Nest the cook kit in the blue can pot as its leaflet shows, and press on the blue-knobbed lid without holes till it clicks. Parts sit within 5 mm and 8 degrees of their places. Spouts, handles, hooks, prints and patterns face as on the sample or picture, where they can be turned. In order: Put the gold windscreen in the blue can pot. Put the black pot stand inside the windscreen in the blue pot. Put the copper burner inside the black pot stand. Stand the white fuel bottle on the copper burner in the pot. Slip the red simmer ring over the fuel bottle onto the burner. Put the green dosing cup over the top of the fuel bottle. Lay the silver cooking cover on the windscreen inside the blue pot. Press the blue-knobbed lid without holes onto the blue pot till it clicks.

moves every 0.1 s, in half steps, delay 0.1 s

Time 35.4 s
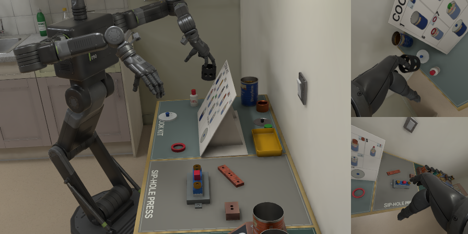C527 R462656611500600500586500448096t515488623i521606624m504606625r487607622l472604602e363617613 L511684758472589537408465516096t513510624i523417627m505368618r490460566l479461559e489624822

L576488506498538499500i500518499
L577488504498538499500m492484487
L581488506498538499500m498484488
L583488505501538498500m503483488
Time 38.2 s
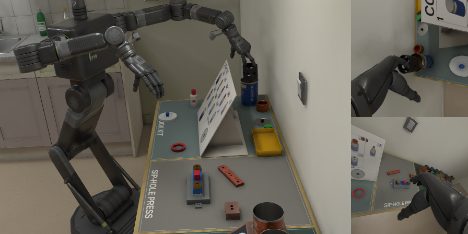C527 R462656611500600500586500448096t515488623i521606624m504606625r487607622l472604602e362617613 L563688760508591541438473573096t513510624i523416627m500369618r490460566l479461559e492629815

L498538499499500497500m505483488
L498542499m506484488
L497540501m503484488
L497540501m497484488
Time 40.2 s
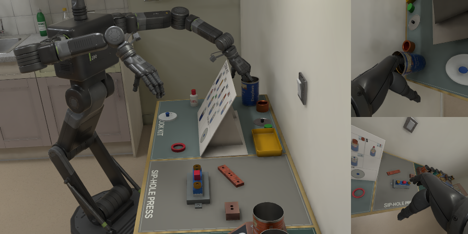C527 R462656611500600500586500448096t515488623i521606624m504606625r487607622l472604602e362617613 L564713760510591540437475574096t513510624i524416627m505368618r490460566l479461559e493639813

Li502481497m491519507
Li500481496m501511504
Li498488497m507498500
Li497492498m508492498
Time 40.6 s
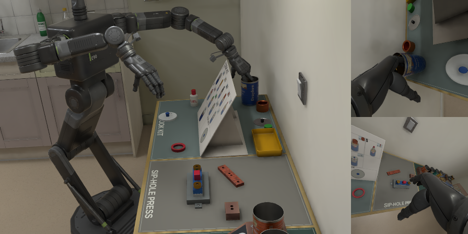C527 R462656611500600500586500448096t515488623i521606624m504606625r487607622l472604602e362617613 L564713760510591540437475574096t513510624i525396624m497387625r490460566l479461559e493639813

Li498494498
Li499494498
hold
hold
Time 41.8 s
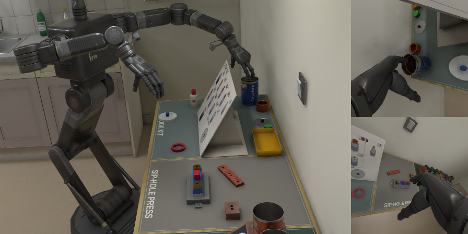C527 R462656611500600500586500448096t515488623i521606624m504606625r487607622l472604602e362617613 L564698760510591540437475574096t513510624i523386620m503379623r490460566l479461559e492635815

L497480501
hold
hold
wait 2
L496498505 B501499500
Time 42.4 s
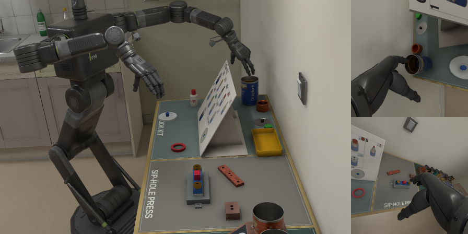C527 R462656611500600500586500448096t515488623i521606624m504606625r487607622l472604602e362617613 L564694760510591540437475574096t513510624i523386620m503379623r490460566l479461559e492632816

L494498508 B502499499
L495498511 B504498498
L493498515 B505498498
L492498518 B506497498
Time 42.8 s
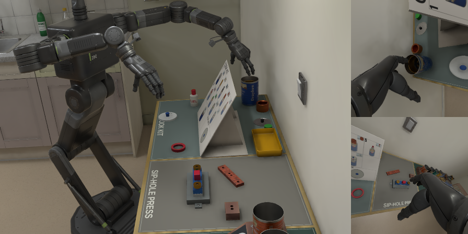C527 R462656610500600500585500448096t515488623i521606624m504606625r487607622l472604602e363617612 L564694760510591540437475574096t513510624i523386620m503379623r490460566l479461559e492632816

L488498523 B507496498
L486496527500498500500 B508495497
L485496528 B509495496
L484496530500498500500 B510495496
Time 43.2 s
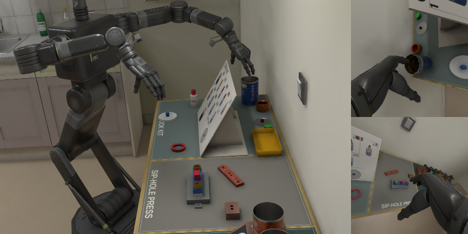C527 R463656606500600500585500447096t515488623i521606624m504606625r487607622l472604602e363617609 L564694760510591540438475574096t513510624i523386620m503379623r490460566l479461559e492632816

L483498534500498500500 B511494496
L481498537 B512494496
L480498539500498500500 B513494495
L479496541 B513493495
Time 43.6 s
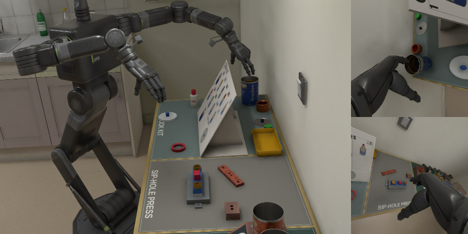C527 R464656601500600500584500446096t515488623i521606624m504606625r487607622l472604602e364617605 L564694760510591540438475574096t513510624i523386620m503379623r490460566l479461559e493632817

L478498543500498500500 B513492495
L478496545500496500500 B514492495
L476496544 B515493494
L477498547 B515492494
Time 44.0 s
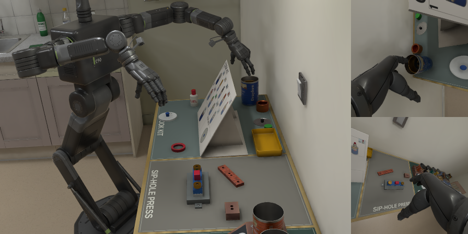C527 R465656594500600500583500445096t515488623i521606624m504606625r487607622l472604602e366617599 L564694760510591540437475574096t513510624i523386620m503379623r490460566l479461559e493633817

L479498547500498500500 B515492494
L476498548 B515492495
L475496546500498500500 B515492494
L477498547500498500500 B515492494
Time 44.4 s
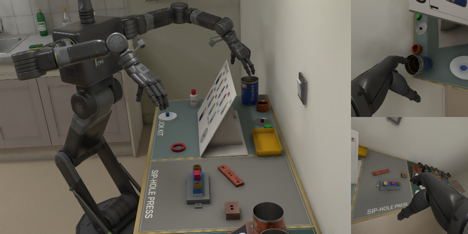C527 R466656587500600500583500444096t515488623i521606624m504606625r487607622l472604602e367617593 L564694760510591539438475574096t513510624i523386620m503379623r490460566l479461559e493634817

L477498547500496500500 B515492494
L478498545 B514493495
L478498545 B514493495
L478498543500498500500 B513493495
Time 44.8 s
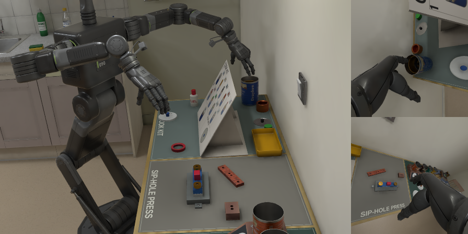C527 R468656578500600500581500442096t515488623i521606624m504606625r487607622l472604602e368617588 L564694760510591539437475574096t513510624i523386620m503379623r490460566l479461559e492635816

L479498541 B513493495
L481496537500498500500 B512493495
L482496536 B512494496
L483498534502498501500 B511494496
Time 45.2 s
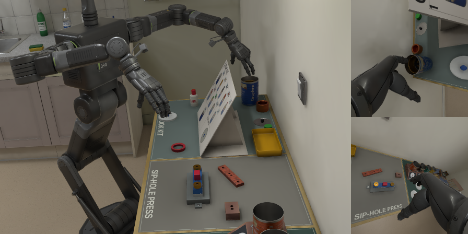C527 R468656573500600500581500441096t515488623i521606624m504606625r487607622l472604602e369617582 L564694760510591539438475574096t513510624i523386620m503379623r490460566l479461559e490635814

L484498530 B510495496
L485498528500498500500 B509495496
L487498525 B507496497
L488498521500498500500 B506497498
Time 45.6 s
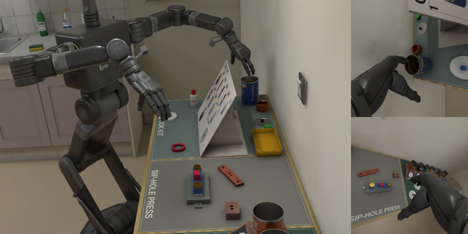C527 R469656567500600500580500440096t515488623i521606624m504606625r487607622l472604602e370617578 L564694760510591540438475574096t513510624i523386620m503379623r490460566l479461559e489636813

L489496519 B506497498
L491496516 B505497498
L493498510
B502499500
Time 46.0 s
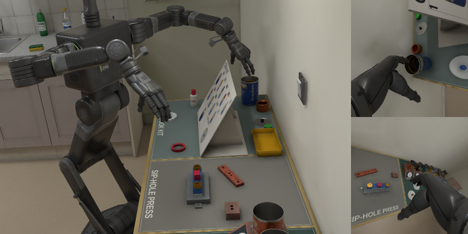C527 R469656564500600500580500439096t515488623i521606624m504606625r487607622l472604602e370617576 L564694760510591540438475574096t513510624i523386620m503379623r490460566l479461559e488636812

L497498503
hold
hold
hold
L500498489500496500500
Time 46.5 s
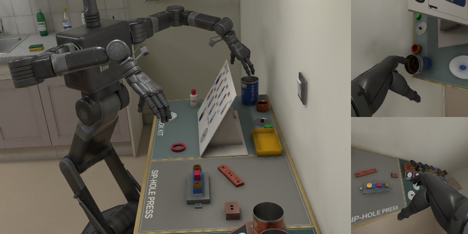C527 R469656564500600500580500439096t515488623i521606624m504606625r487607622l472604602e370617575 L563694760510591540438475574096t513510624i523386620m503379623r490460566l479461559e488636812

L503498479500488500500
L507500464501480503500
L510500454501472503500
L512500448501466503500
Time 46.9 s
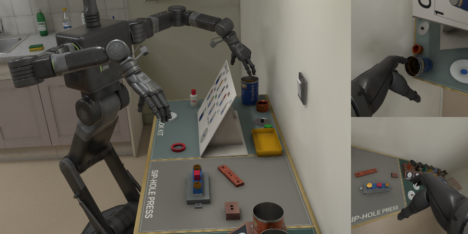C527 R469656564500600500580500439096t515488623i521606624m504606625r487607622l472604602e370617575 L564694758508591540434475571096t513510624i523386620m503379623r490460566l479461559e491636809

L511502450500462504500
L511502452502462505500
L510502454502462505500
L509500456502460505500
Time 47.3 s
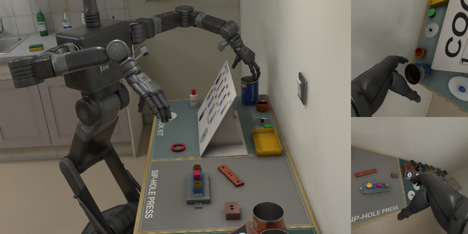C527 R469656564500600500580500439096t515488623i521606624m504606625r487607622l472604602e370617575 L566695748495591541420472554096t513510624i523386620m503379623r490460566l479461559e500635801

L510502458501460503500
L509502460501462503500
L509504460500462504500
L506506461502460505500
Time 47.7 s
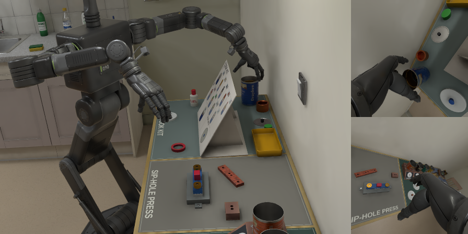C527 R469656564500600500580500439096t515488623i521606624m504606625r487607622l472604602e370617575 L568696739480590538409469527096t513510624i523386620m503379623r490460566l479461559e509635790

L508508462502460505500e533496442
L508512462502462505500e528498442
L508512462501462503500e525502443
L507520464501460503500e524508441
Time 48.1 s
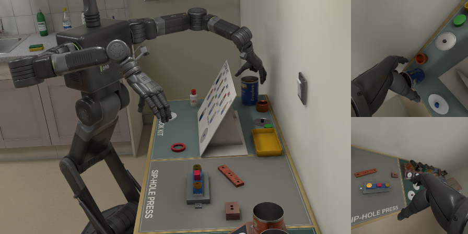C527 R469656564500600500580500439096t515488623i521606624m504606625r487607622l472604602e370617575 L570698731467589532406465502096t513510624i523386620m503379623r490460566l479461559e515635779

L507522466500460504500
L507530470502460505500
L506536472500462504500
L504544477501464503500
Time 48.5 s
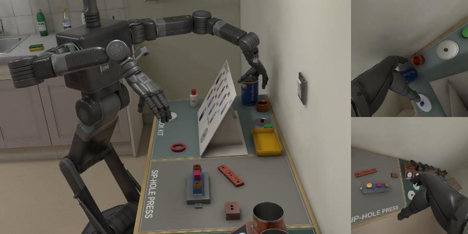C527 R469656564500600500580500439096t515488623i521606624m504606625r487607622l472604602e370617575 L571702724458588523410462479096t513510624i523386620m503379623r490460566l479461559e519637767

L503544484501468503500
L501542492501478503500
L500534496
L498520499
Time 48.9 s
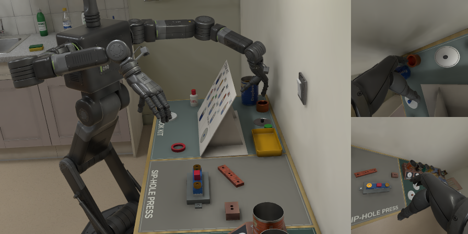C527 R469656564500600500580500439096t515488623i521606624m504606625r487607622l472604602e370617575 L572712719451586513419460457096t513510624i523386620m503379623r490460566l479461559e521642759

L497506501501500498500
hold
hold
hold
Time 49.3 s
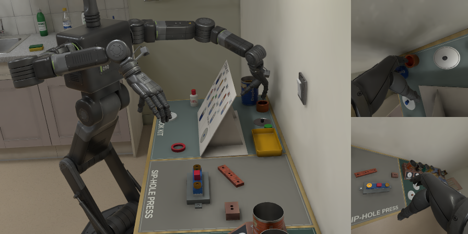C527 R469656564500600500580500439096t515488623i521606624m504606625r487607622l472604602e370617575 L572715719451586512419460456096t513510624i523386620m503379623r490460566l479461559e521643758

hold
L497508501
L497522501
L496532500
L497534501497500501500
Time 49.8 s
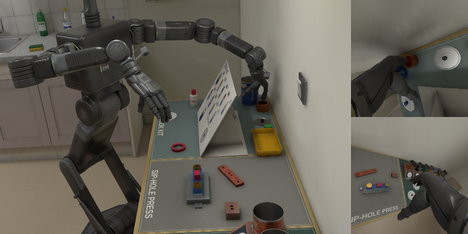C527 R469656564500600500580500439096t515488623i521606624m504606625r487607622l472604602e370617575 L572718719451586512419460456096t513510624i523386620m503379623r490460566l479461559e521644757

L497530501
L498524499
L498512499
hold
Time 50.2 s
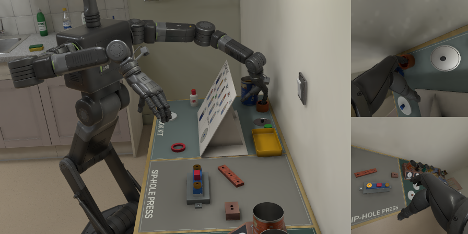C527 R469656564500600500580500439096t515488623i521606624m504606625r487607622l472604602e370617575 L572723719450586511420459457096t513510624i523386620m503379623r490460566l479461559e521647756

hold
hold
Li499513505m501485493
Li499517506
Li499515505m500487493
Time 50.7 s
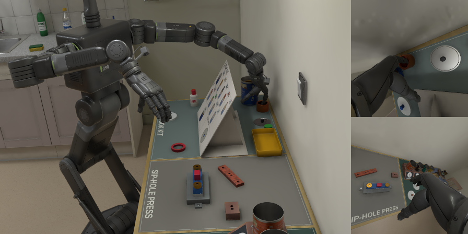C527 R469656564500600500580500439096t515488623i521606624m504606625r487607622l472604602e370617575 L572724719450586511420459457096t513510624i522392623m504371620r490460566l479461559e521647756

Li500515503m498486491
Li502517504m495483488
Li503517504m493483488
Lm489484487
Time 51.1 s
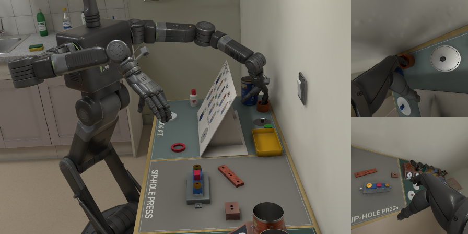C527 R469656564500600500580500439096t515488623i521606624m504606625r487607622l472604602e370617575 L572724719450586511420459457096t513510624i520396624m507368619r490460566l479461559e521647756

Lm486484487
Lm486484487
Lm486484487
Li503519504m486484487
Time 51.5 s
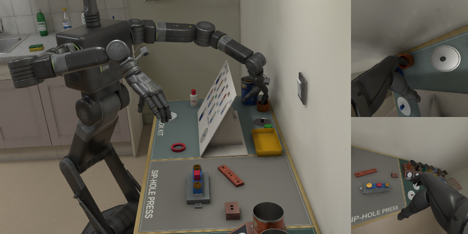C527 R469656564500600500580500439096t515488623i521606624m504606625r487607622l472604602e370617575 L572724719451586511420460457096t513510624i520395624m504368619r490460566l479461559e521647756

Lm487484487
Lm489484487
Lm492484487
L497490501m494485488e503490497
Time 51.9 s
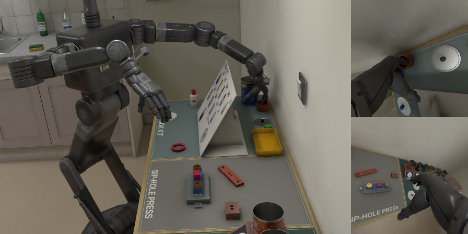C527 R469656564500600500580500439096t515488623i521606624m504606625r487607622l472604602e370617575 L572724719450586511420460457096t513510624i519395624m502369620r490460566l479461559e521647756

L497476501m495485488
L497458501501502498500m496484488
L497442501501506498500m497483488
L497430501500516500500
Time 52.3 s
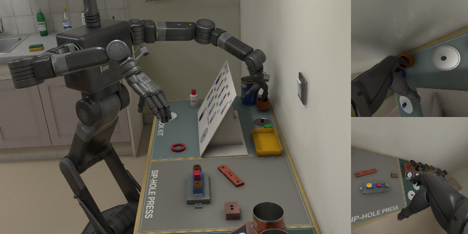C527 R469656564500600500580500439096t515488623i521606624m504606625r487607622l472604602e370617575 L572719719451586512419460457096t513510624i520396624m505369620r490460566l479461559e521645757

L496422505500526500500m494485488
L494424508500534500500m491488490
L492430512500538500500m489491492
L492436518502540501500m487490491
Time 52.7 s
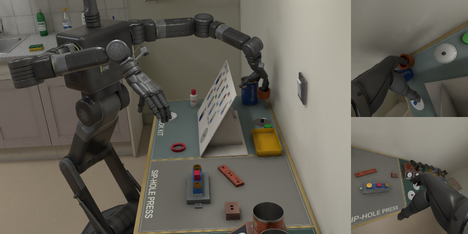C527 R469656564500600500580500439096t515488623i521606624m504606625r487607622l472604602e370617575 L571706720454587519413460470096t513510624i520396625m506369620r490460566l479461559e521639762

L490442522502540501500m487488490
L490448526500538500500m489484488e487476543
L491454531500538500500m492483488e482476545
L488458536500538500500m495483488
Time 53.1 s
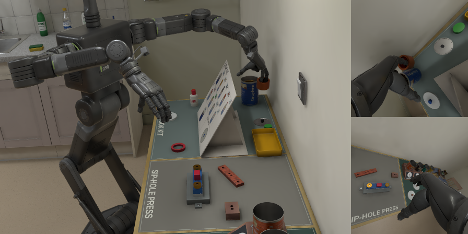C527 R469656564500600500580500439096t515488623i521606624m504606625r487607622l472604602e370617575 L570694725462586533408460497096t513510624i520398625m502372621r490460566l479461559e518634771

L486466540500538500500m498483488
L486466542500538500500m499483488
L487472544500538500500m499483488
L485476548500538500500m497483488
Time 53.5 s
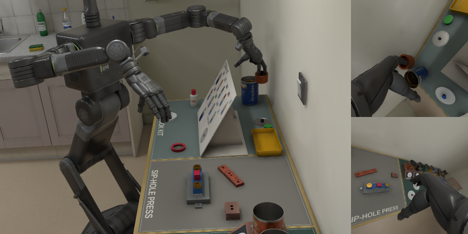C527 R469656564500600500580500439096t515488623i521606624m504606625r487607622l472604602e370617575 L568687734472586542411461521096t513510624i520398625m506370620r490460566l479461559e514632781

L486480551500538500500m494483488
L482484554502538501500m490483488
L482486555502538501500m487484487
L483488558500538500500m486484487
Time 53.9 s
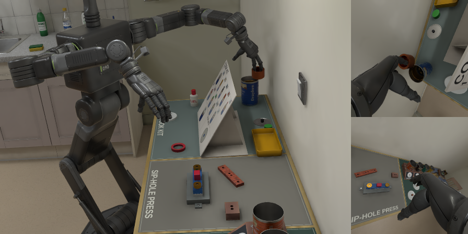C527 R469656564500600500580500439096t515488623i521606624m504606625r487607622l472604602e370617575 L566684744484586548419460544096t513510624i520397625m506369620r490460566l479461559e507632792

L483492562500538500500m486484487
L481500566500536500500m487484487
L482510564500534500500m489484487
L486520551500526500500m491484488
